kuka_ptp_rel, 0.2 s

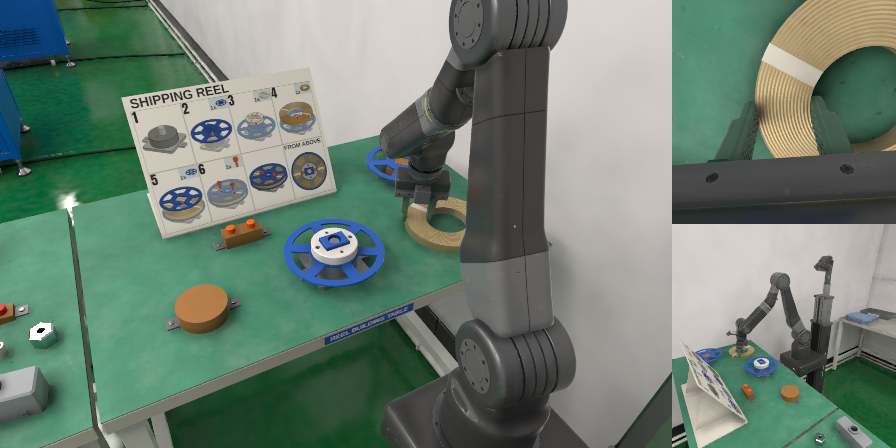R joints 11 32 100 -5 41 26, 489 -158 823, 11 -8 -99, -55 -83 0, 44. Torso joints 347. Base. Camera -178 408 1464, 69 -37 -62, -46 -89 2

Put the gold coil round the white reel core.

PTP_REL {A1 -0.02, A2 -0.23, A3 -0.09, A4 0.06, A5 0.39, A6 0.02}
GRIP(33.7)
